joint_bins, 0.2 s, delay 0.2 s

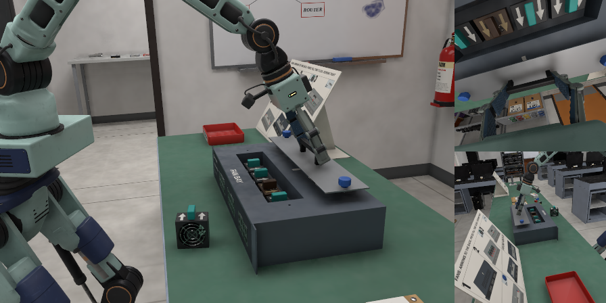R joints 21 45 32 88 -28 29 0, 697 39 45, 40 13 -90, -33 95 -1, 102. Torso joints 356. Camera 657 -832 332, -17 93 -32, 99 16 -4

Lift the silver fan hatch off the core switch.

127 129 127 128 127 126 128 162 128
